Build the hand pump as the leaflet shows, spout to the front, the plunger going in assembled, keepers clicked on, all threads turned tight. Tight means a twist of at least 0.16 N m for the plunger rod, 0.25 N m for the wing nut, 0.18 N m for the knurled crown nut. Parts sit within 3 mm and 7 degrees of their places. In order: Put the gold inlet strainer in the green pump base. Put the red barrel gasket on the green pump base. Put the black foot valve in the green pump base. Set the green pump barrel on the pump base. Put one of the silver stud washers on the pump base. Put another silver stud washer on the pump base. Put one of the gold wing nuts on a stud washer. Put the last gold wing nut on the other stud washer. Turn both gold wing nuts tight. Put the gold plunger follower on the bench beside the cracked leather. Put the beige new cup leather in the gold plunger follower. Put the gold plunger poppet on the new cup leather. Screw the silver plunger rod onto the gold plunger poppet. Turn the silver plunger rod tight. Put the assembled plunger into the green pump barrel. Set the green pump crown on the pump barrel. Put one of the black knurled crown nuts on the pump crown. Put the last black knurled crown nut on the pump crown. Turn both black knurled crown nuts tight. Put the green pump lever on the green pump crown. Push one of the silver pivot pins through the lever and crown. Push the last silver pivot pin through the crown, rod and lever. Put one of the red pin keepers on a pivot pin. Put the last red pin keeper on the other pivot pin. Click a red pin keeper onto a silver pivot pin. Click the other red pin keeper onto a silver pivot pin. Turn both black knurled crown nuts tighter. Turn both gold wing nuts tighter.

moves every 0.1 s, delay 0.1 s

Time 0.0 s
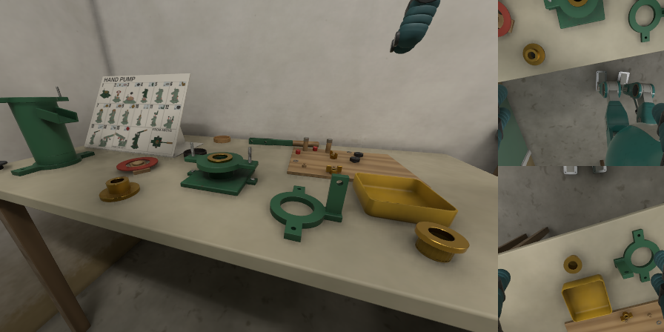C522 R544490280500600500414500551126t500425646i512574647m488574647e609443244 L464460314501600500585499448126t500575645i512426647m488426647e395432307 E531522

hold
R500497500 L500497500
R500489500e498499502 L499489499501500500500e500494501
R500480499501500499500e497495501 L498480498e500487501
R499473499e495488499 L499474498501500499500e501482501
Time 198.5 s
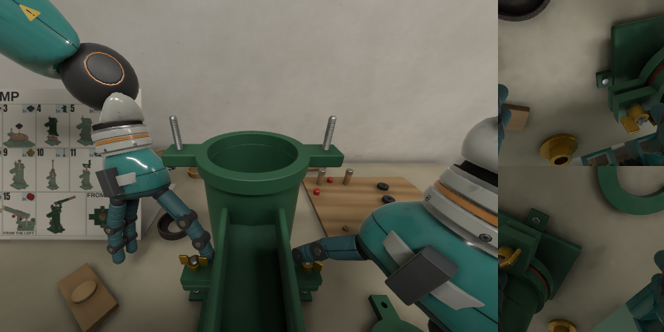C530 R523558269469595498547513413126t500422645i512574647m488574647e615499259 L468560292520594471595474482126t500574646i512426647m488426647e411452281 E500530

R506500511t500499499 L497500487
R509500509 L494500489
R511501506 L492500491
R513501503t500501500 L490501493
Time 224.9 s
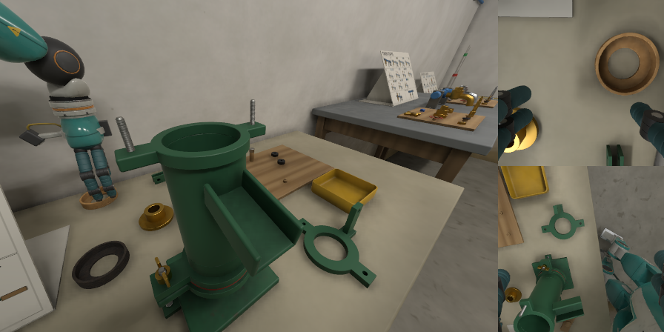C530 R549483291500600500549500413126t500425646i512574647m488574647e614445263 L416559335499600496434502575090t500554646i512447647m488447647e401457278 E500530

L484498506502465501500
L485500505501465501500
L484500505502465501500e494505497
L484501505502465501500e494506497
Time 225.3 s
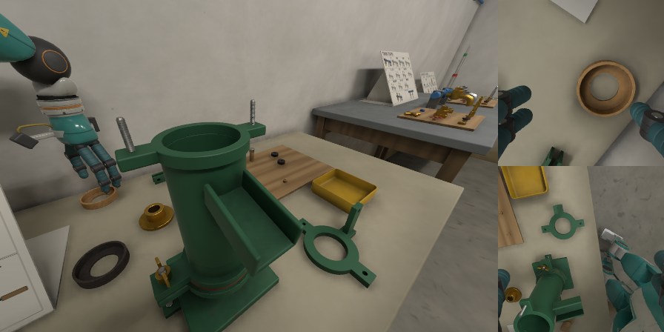C530 R549483291500600500549500413126t500425646i512574647m488574647e614445263 L410558338499600498407500536090t500554646i512447647m488447647e400458277 E500530

L485504505501467500500e498506500
L488510504501472500500
L492515503501483500500
L497516502501493500500
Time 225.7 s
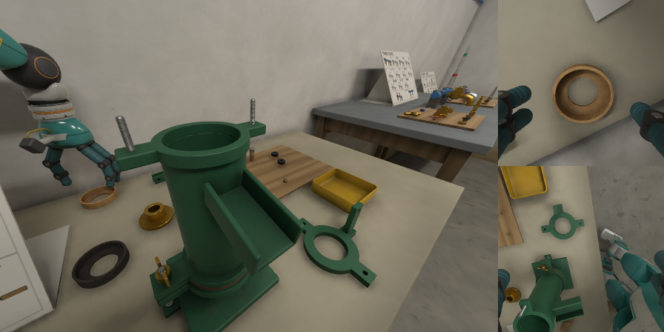C530 R549482291500600500549500413126t500425646i512574647m488574647e614445263 L404561340500600500400500491090t500554646i512447647m488447647e399461277 E500530

L499512500
L500504500
L500500500
hold
L500502500
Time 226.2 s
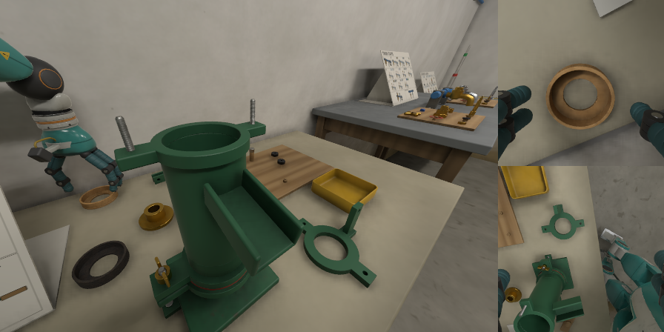C530 R549482291500600500549500413126t500425646i512574647m488574647e614445263 L403565340500600500401500488090t500554646i512447647m488447647e399464278 E500530

L500508501
L500514502
L500517502
L500515502
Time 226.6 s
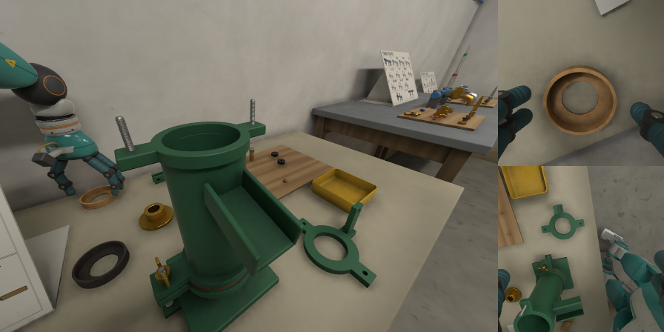C530 R549482291500600500549500413126t500425646i512574647m488574647e614445263 L403568340500600500401500488090t500554646i512447647m488447647e400467278 E500530

L500508501
hold
L500500500
hold
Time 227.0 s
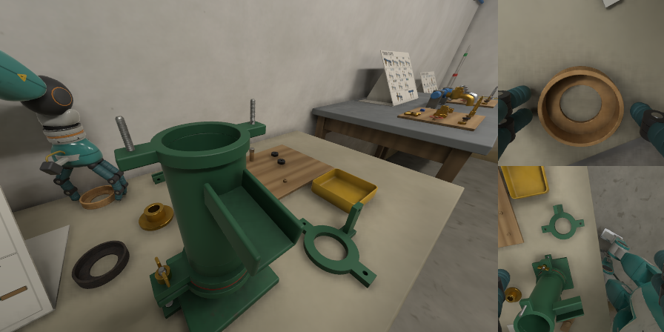C530 R549482291500600500549500413126t500425646i512574647m488574647e614445263 L403573341500600500401500488090t500554646i512447647m488447647e402471279 E500530

Lt500495500i500504500m500504500
Lt500487500i500512500m500511500
Lm500511500
Li500512500m500511500
Lt500496500i500505500m500505500
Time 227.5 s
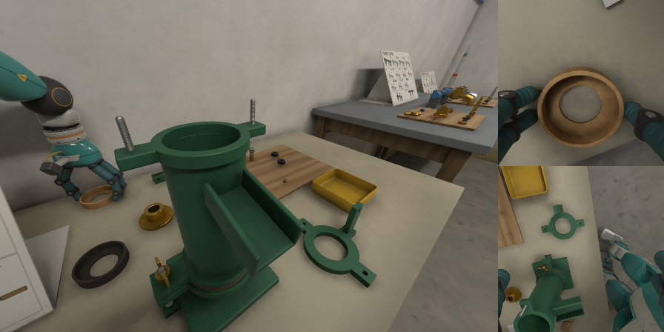C530 R549482291500600500549500413126t500425646i512574647m488574647e614445263 L403573341500600500401500488073t500545646i512456647m488455647e402471279 E500530

Lt500504500i500501500m500501500
Lt500498500i500504500m500504500
Lt500491499i500509499m500509499
Lt500489499i500510499m500510499
Lt500485498i500513498m500513498
Lt500485498i500513498m500513498
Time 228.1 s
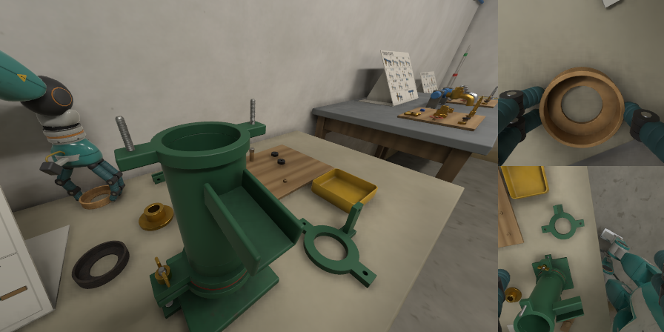C530 R549482291500600500549500413126t500425646i512574647m488574647e614445263 L403573341500600500401500488065t500544645i512462646m488461646e402471279 E500530

Li500513499m500513499
Lt500485499i500513499
L500498500
L501489500
L504479498500502500500
L520475492500510500500
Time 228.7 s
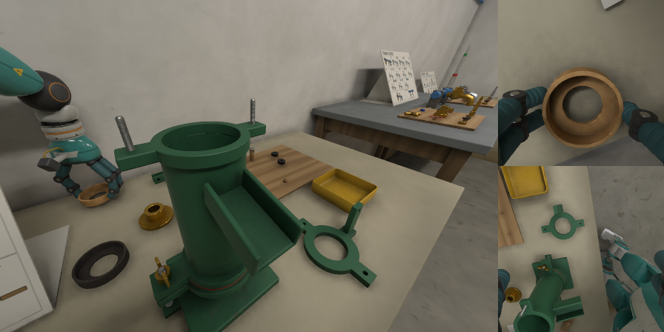C530 R549482291500600500549500413126t500425646i512574647m488574647e614445263 L404569341500600500401500489064t500543645i512463647m488462647e401469279 E500530

L537476486500519500500
L549480483500524500500e501475498
L553483481499527500500
L555485480499528500500
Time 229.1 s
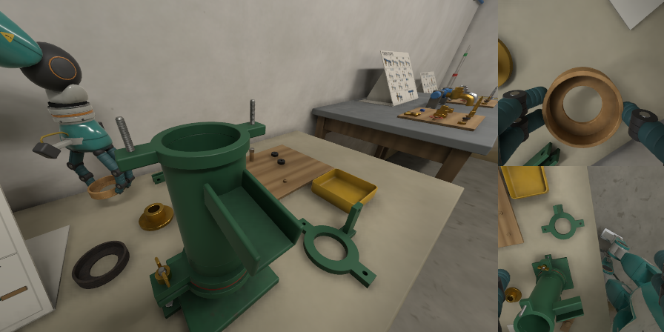C530 R549482291500600500549500413126t500425646i512574647m488574647e614445263 L421560334500600501402499519063t500543645i512463647m488462647e400457277 E500530

L555488480500528500500
L551495482500526499500
L543503484500522499500
L525512490499513500500
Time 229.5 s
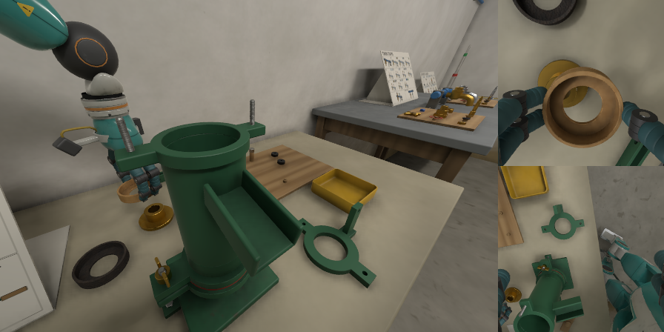C530 R549483291500600500549500413126t500425646i512574647m488574647e614445263 L446557325500600501419499559063t500543645i512463647m488462647e408450280 E500530

L508516497
L501512500500500499500
hold
hold
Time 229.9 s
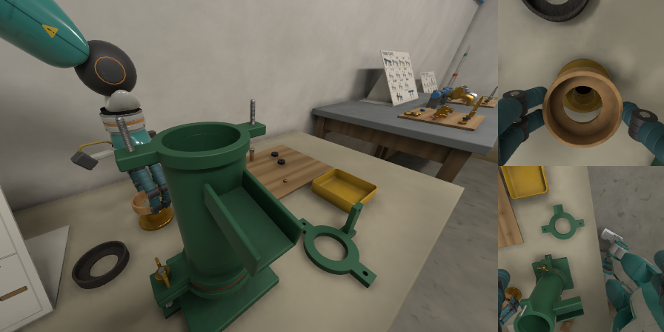C530 R549483291500600500549500413126t500425646i512574647m488574647e614445263 L448561324500600500422500562063t500543645i512463647m488462647e410453282 E500530

hold
L498506500t500488499i500510499m500510499
L497511500t500490499i500508499m500508499
L498508500t500492499i500507499m500507499
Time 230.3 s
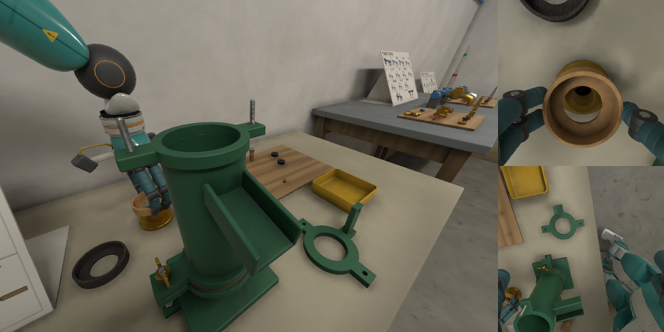C530 R549483291500600500549500413126t500425646i512574647m488574647e614445263 L448563324500600500422500562064t500543645i512463647m488462647e410454282 E500530

Lt500493499i500506499m500506499
Lm500505499
Lt500494500i500505500m500504500
Li500504500
L501502499t500494500
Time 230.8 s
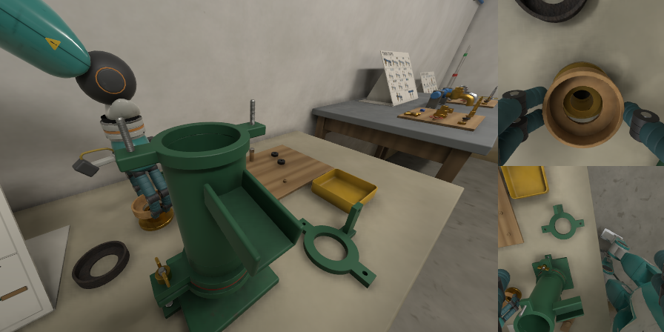C530 R549483291500600500549500413126t500425646i512574647m488574647e614445263 L447564324500600500422500562066t500544645i512462647m488461647e410455282 E500530

L501503499499500501500
Lt500494500
L501502500
L500504500
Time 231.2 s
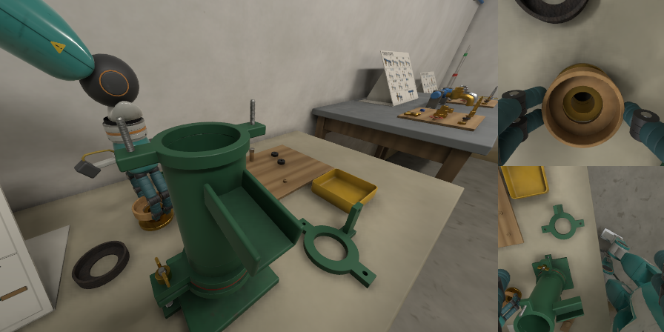C530 R549483291500600500549500413126t500425646i512574647m488574647e614445263 L448565324499600499422500562066t500545645i512462647m488461647e411456282 E500530

L500505500
L500505500m500504499
L500505500
L500506500
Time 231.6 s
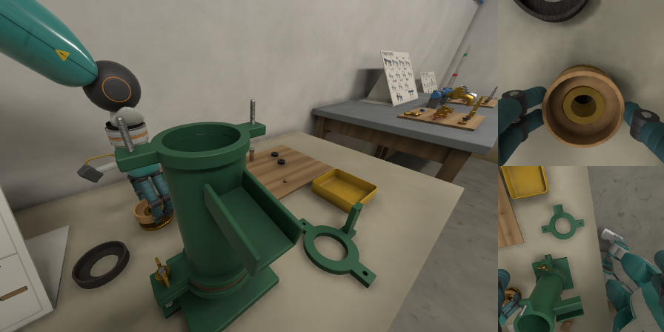C530 R549483291500600500549500413126t500425646i512574647m488574647e614445263 L448567324499600499422500562066t500545645i512462647m488461647e411457283 E500530

L500506500
L500506500
L500505500
L500505500
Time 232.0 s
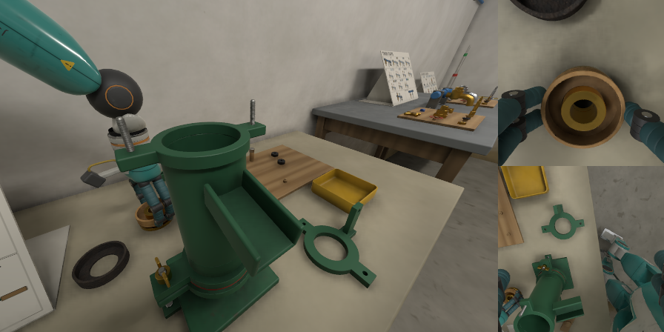C530 R549483291500600500549500413126t500425646i512574647m488574647e614445263 L448570324499600499422500562067t500545646i512461647m488460646e412459283 E500530

L500505500
L500505500
L500500500
hold
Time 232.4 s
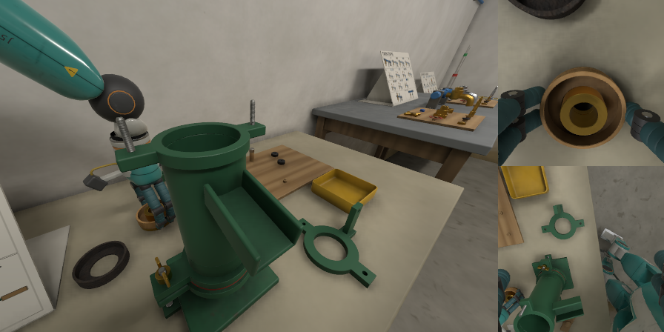C530 R549483291500600500549500413126t500425646i512574647m488574647e614445263 L448571324499600500422499562068t500546646i512461647m488460646e412461284 E500530

hold
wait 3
Lt500494500i500505499m500505500
Lt500498500i500502500m500502500
Lt500501500i500499500m500499500
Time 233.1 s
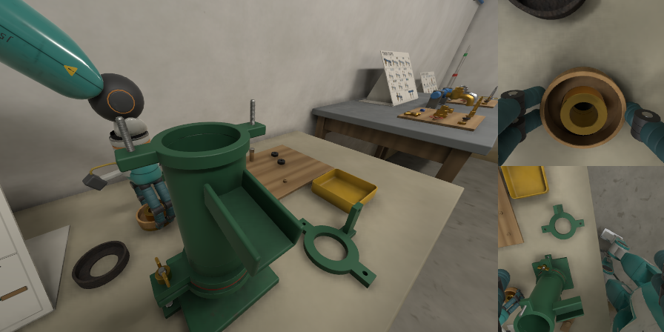C530 R549482291500600500549500413126t500425646i512574647m488574647e614445263 L448571324499600500422500562069t500546646i512461647m488460646e412461283 E500530

Lt500502500i500498500m500498500
Lt500503500i500497500m500497500
Lt500504500i500496500m500496500
Lt500508500i500489500m500490500
Lt500504500
hold
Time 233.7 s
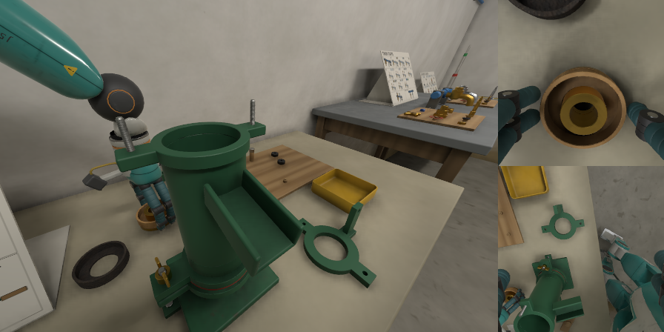C530 R549483291500600500549500413126t500425646i512574647m488574647e614445263 L448571324499600500422500562086t500554646i512451647m488451647e412461283 E500530

hold
hold
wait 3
L500490500t500492500i500506500m500507500
L497480500500499500500t500487500i500511500m500512500
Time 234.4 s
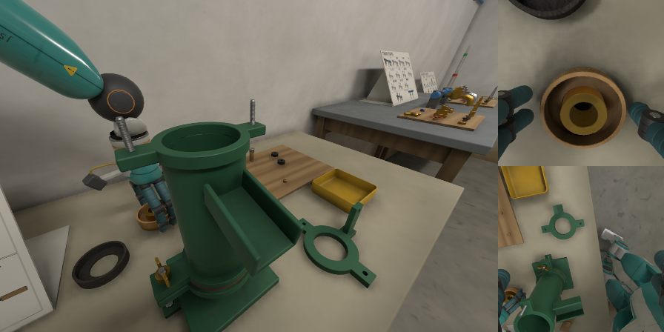C530 R549483291500600500549500413126t500425646i512574647m488574647e614445263 L448571324499600500422500562088t500553646i512448647m488448647e412461283 E500530

L482476502500495500500m500512500
L465480505500489500500i500511500m500512500
L453486507500485499500t500496500i500511500m500512500
L446492507500483500500t500497500i500510500m500505500
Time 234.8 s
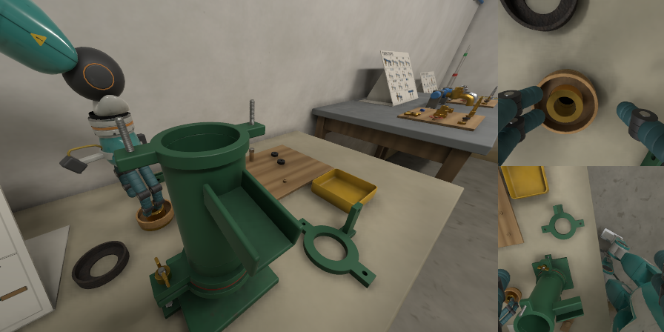C530 R549483291500600500549500413126t500425646i512574647m488574647e614445263 L440562325499600500417500555065t500541646i512459647m488460647e406454280 E500530

L443495506500483500500t500496500i500505500m500505500
L444496505500482500500t500495500i500504500m500503500
L444497500500482500500t500495500
L444496495500482500500t500495500
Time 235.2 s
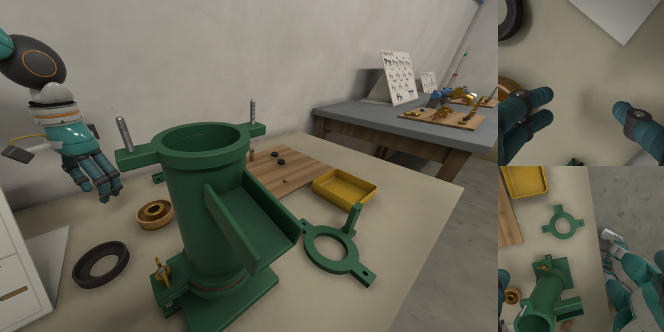C530 R549483291500600500549500413126t500425646i512574647m488574647e614445263 L415559328500600500405500531053t500537646i512467647m488467647e394454272 E500530

L445496489500481500500t500497499i500504499m500503499
L446496483500481501500t500498500i500500499m500501500
L449496477500482501500
L451497472500482500500i500499500
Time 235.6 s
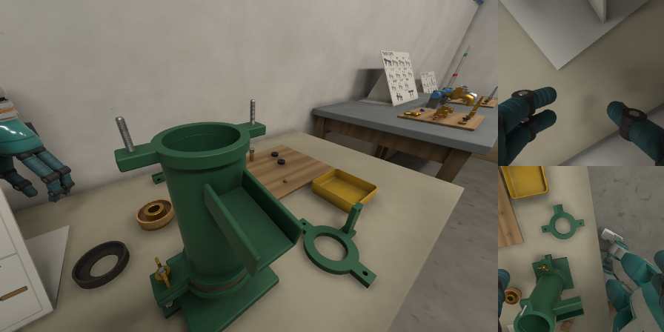C530 R549483291500600500549500413126t500425646i512574647m488574647e614445263 L391557323500600500400500503045t500533645i512470646m488470646e383454263 E500530

L452498469500482500500m500499500
L454499468500483500500e477501467
L458503471500484500500e480506470
L464508476500486501500
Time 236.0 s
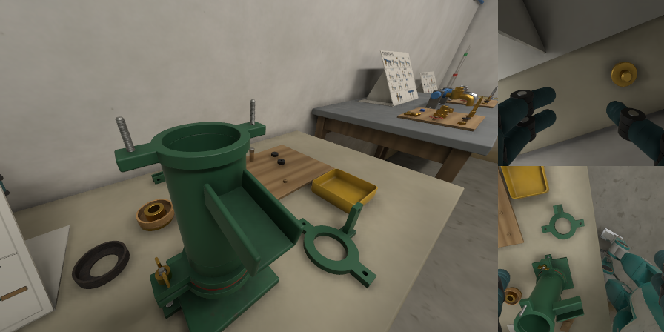C530 R549483291500600500549500413126t500425646i512574647m488574647e614445263 L369556310501600500403501476046t500532646i512469646m488469646e372453249 E500530

L479513487500492501500
L494516496
L500511500
hold
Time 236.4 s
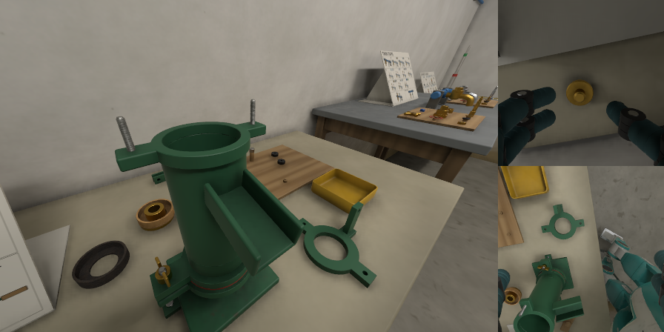C530 R549482291500600500549500413126t500425646i512574647m488574647e614445263 L359562303500600500407500463046t500532646i512469646m488469646e369456245 E500530

hold
hold
L500507501
L500513502
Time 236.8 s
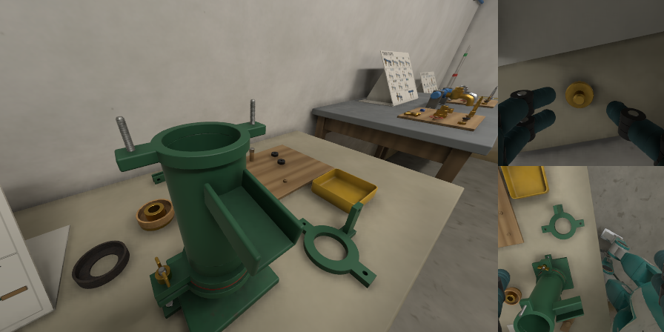C530 R549482291500600500549500413126t500425646i512574647m488574647e614445263 L359562303500600500407500463046t500532646i512469646m488469646e369456245 E500530

L500516502
L499517502
L499515501
L499512500
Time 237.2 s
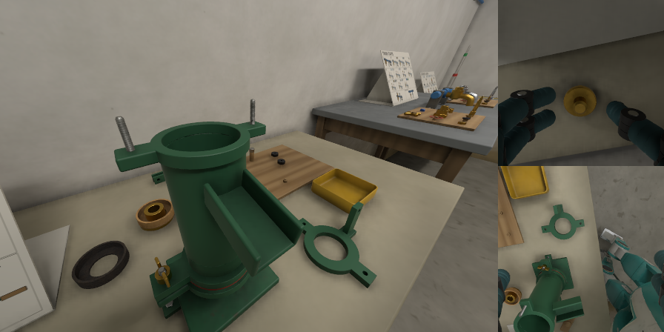C530 R549482291500600500549500413126t500425646i512574647m488574647e614445263 L359570304500600500407500463046t500532646i512469646m488469646e371462249 E500530

L500507500
hold
hold
hold
Lt500491500i500508500m500508500
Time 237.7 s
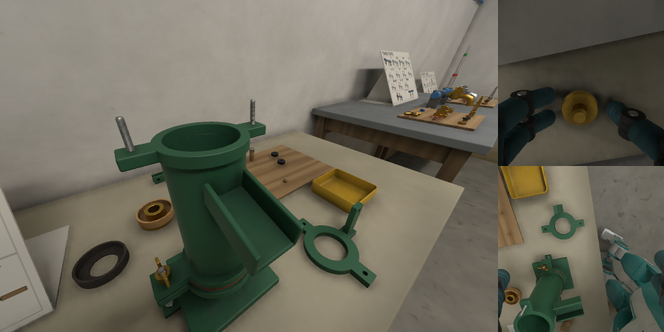C530 R549482291500600500549500413126t500425646i512574647m488574647e614445263 L359572304500600500407500463046t500532646i512469646m488469646e371463249 E500530

Lt500488500i500512500m500512500
Lt500487500i500512500m500512500
Lt500498500i500501500m500501500
Lt500495498i500502499m500502499
